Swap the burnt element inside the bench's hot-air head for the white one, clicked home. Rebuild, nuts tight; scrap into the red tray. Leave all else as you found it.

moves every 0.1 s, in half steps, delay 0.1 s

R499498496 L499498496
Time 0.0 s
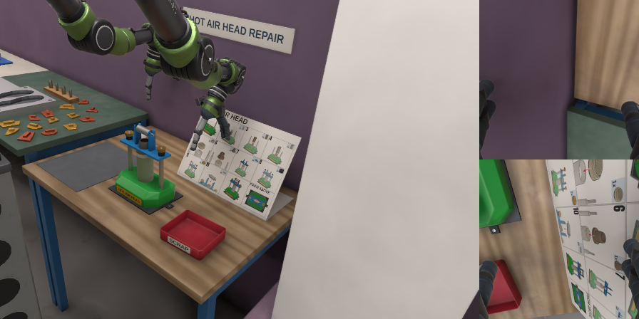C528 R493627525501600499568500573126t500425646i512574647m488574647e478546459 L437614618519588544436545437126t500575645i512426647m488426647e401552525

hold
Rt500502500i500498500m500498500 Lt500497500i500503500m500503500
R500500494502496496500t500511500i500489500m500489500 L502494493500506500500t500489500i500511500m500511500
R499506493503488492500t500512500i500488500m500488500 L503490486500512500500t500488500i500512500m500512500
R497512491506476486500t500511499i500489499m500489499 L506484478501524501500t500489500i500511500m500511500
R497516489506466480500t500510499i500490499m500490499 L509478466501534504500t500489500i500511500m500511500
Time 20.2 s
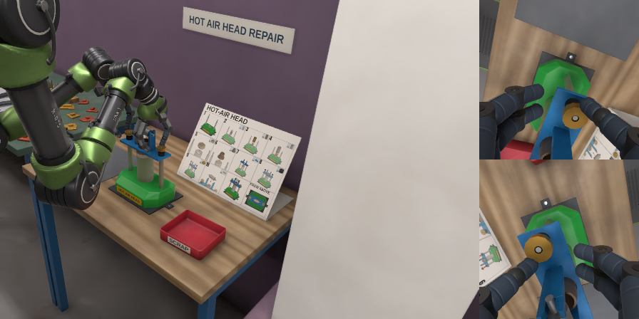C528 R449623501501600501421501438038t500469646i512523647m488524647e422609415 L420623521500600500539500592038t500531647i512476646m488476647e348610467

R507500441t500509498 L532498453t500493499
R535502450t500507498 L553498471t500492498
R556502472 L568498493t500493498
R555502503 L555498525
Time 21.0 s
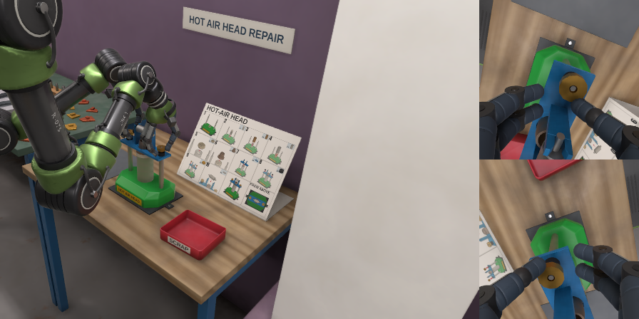C528 R457623497500600500421500439030t500476645i512523647m488524647e424609412 L429623521500600500539500592029t500523645i512476646m488476647e354609469

R446498516t500499500 L441500490t500502501
R448498489 L456500465t500499500
R457500464t500504499 L479500449t500497499
R481500449t500506499 L507500446t500495499
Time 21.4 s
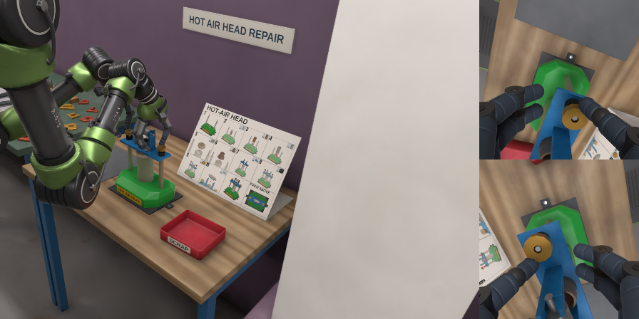C528 R449623501501600501421501438037t500469646i512523647m488524647e422609415 L419623521500600500539500592036t500529647i512476646m488476647e348610467

R507500441t500508499 L532498455
R535502450t500506499 L551498476t500496499
R554500473 L559498501
R554502504 L546502528t500504501
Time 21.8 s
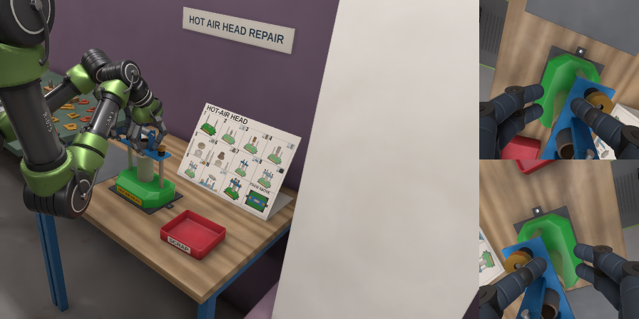C528 R449623493500600501422501438027t500479645i512523647m488524647e421610408 L423623514500600500539500592027t500520644i512476646m488476647e348610466

R539502532t500497501 L519502549t500506501
R522502546t500495501 L496502554t500506501
R509502547t500494501 L483504549t500505501
R499502537t500495501 L481504535t500503501
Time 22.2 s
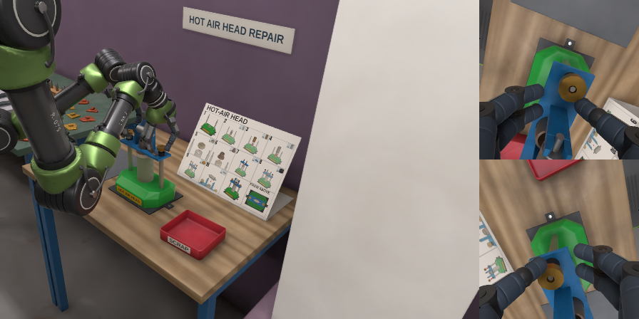C528 R457623496500600500421500439028t500479645i512523647m488524647e424609412 L429623520500600500539500592031t500525645i512476646m488476647e354609469

L488502520t500500501
R500500506t500499500 Lt500499500
Rt500501500
Rt500505500i500495500m500495500 Lt500494499i500505500m500505500
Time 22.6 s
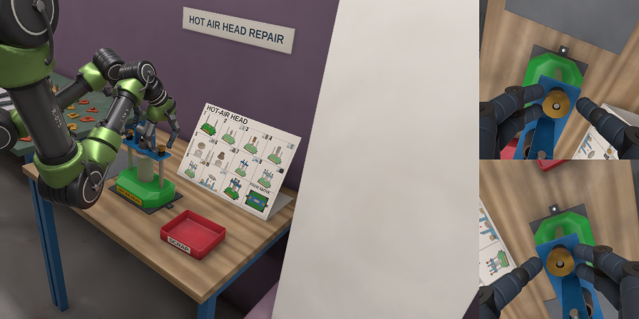C528 R456624501500600500421500438033t500474646i512523647m488524647e424608416 L426624525500600500539500592033t500526646i512476646m488476647e353608470

Lt500494500
Rt500505500i500495500m500495500 L499498499m500505500
Rt500502499i500498499m500498499 Lt500499500i500501500m500502500
Rt500505498i500496498m500496498 Lt500497498i500502499m500504498
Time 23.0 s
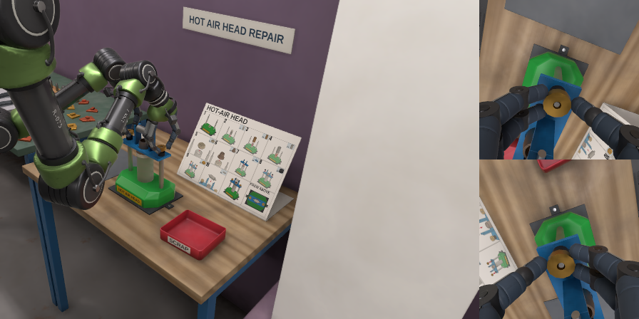C528 R457624501500600500421500438023t500479646i512519647m488520647e424608415 L426624525500600500539500592023t500521646i512480646m488480647e353608470

R499498499t500509497i500493498m500493498 Lt500495498i500503499m500505498
Rt500510497i500492498m500493498 Lt500496499m500504499
Rm500493498 Lt500496499i500503499m500504499
R499498499500498500500i500492498m500492498 L499498499500498500500t500495499m500505499
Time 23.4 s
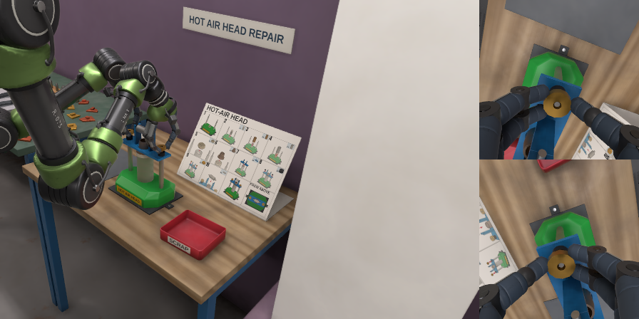C528 R457624501500600500421500438019t500482644i512518646m488518646e424608415 L426624525500600500539500592021t500520645i512482646m488481647e353608470

R499498499500494500500 L499498499500494500500t500494498i500504499m500507498
R499498499500472500500 L499498499500472500500
R499498499500440500500 L499498499500442500500i500505499
R499494499500428500500 L499494499500430500500
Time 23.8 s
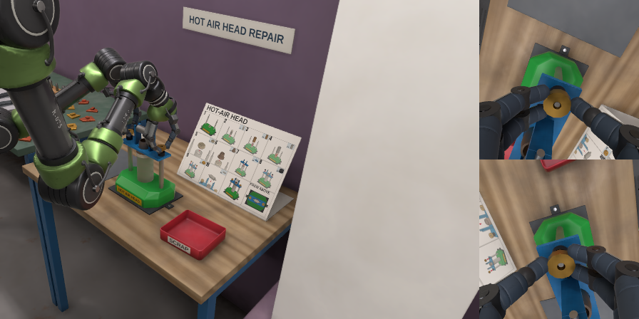C528 R457624501500600500427500432019t500482645i512517646m488518646e424608415 L426624525500600500531500595020t500519645i512482646m488481647e354608471

R499490499500442500500 L499490499500444500500
R499488499501466499500 L499490499501466501500
hold
R497496500501494501500
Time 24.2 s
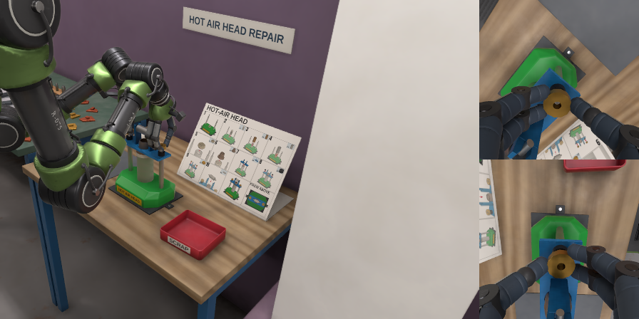C528 R457623501500600500451500413019t500482645i512517646m488518646e425609413 L426623525500600500501500600020t500519645i512482646m488481647e358607472

hold
L499498499
R499498499500500500500
R499496499 L499496499
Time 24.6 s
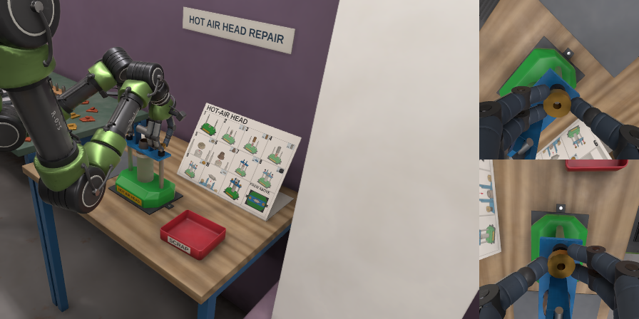C528 R457623501500600500452500412019t500482645i512517646m488518646e425609413 L426623525500600500500500600020t500519645i512482646m488481647e358607472

R499486499 L499486499
R497476497500502500500 L499476499
R499462496500512500500 L496464501
R500456492500524500500 L489458505500502500500
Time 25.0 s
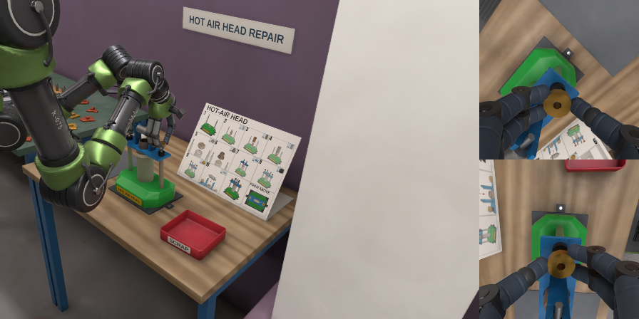C528 R457620501500600500452500412019t500482645i512517646m488518646e426608414 L426620525500600500500500600020t500519645i512482646m488481647e359607472

R506470480500532500500 L473468515500506500500
R511492465500538500500 L451488527500510500500
R515516449499542499500 L426514541500514500500
R518530441499546499500 L405532554500518500500
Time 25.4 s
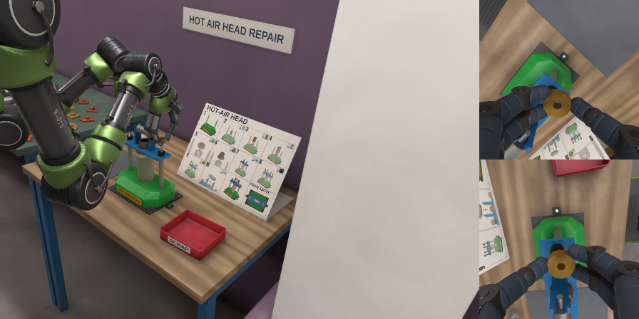C528 R458616498500600500437500423019t500482645i512517646m488518646e426608415 L421616528500600500504500600020t500519645i512482646m488481647e359606473

R520540437500550500500 L395542561500520500500
R520544434500550500500 L392548564500520500500
R520552437500546500500 L400558560500518500500
R515564444499538499500 L410570553501516499500
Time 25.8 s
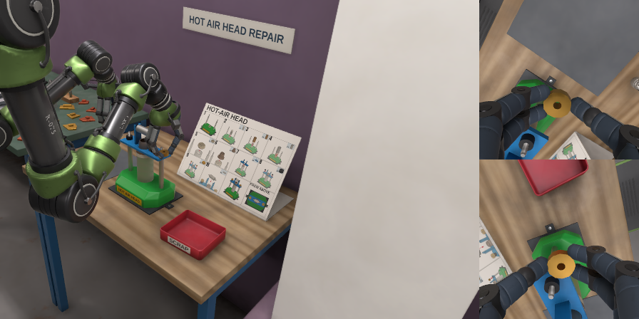C528 R461623488500600500418500443019t500482645i512517646m488518646e424610407 L405623538500600499515501599020t500519645i512482646m488481647e347610471

R510582452499530499500 L426588541501512499500
R504602460499520499500 L441604531
R496618470500512500500 L456618520t500493498i500506498m500508498
R492632477 L467628515501502501500t500492498
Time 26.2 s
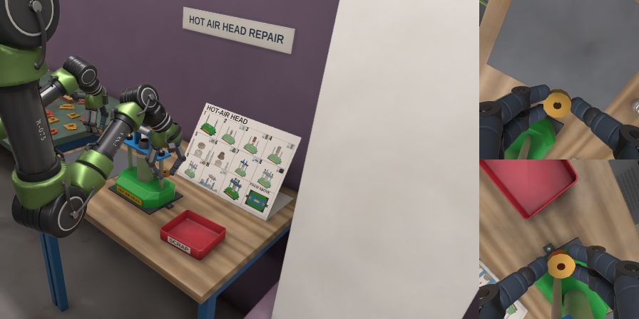C528 R463637480500600500410500457019t500482645i512517646m488518646e421612397 L393638545500600499521501598020t500519645i512482646m488481647e338611466

R492638483 L477630508t500491497i500507497m500509497
R493634487 L486626505i500507498
R496614493 L492606500501500499500
R497592494 L494584500m500509497
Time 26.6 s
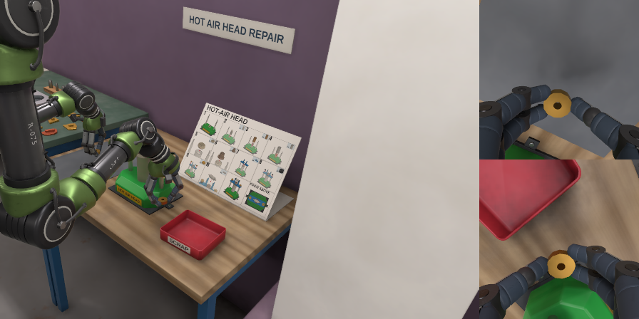C528 R462657478500600500409500459019t500482645i512517646m488518646e418612390 L389657547499600499522501598019t500519645i512483646m488482647e334612462

R497566497 L496560498
R497546497 L499544499t500493498i500506498m500508498
R499526499 L500526497t500494498i500504498m500507498
hold
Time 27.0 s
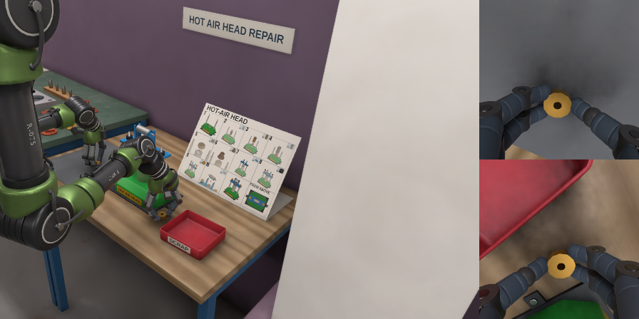C528 R462670477500600500409500459019t500482645i512517646m488518646e418612388 L389669547500600500522500598019t500519645i512483646m488482647e333612461

Li500504499
L499498499
hold
hold
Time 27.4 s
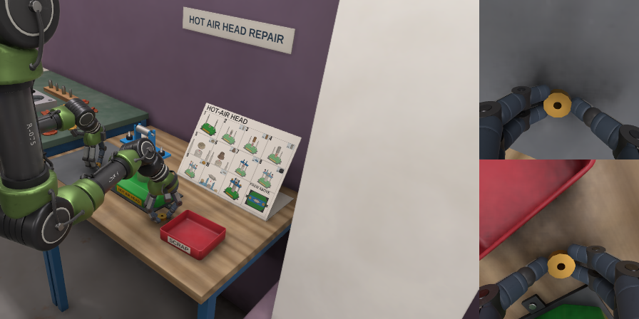C528 R462672477500600500409500459019t500482645i512517646m488518646e418612388 L389671547500600500522500598020t500519645i512483646m488482647e333612461

hold
hold
L500500500
hold
hold
R499500499
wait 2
Rt500504499i500496499m500496499 Lt500497499i500502499m500503499
Rt500499500i500499500m500499500 Lt500499500i500501500m500501500
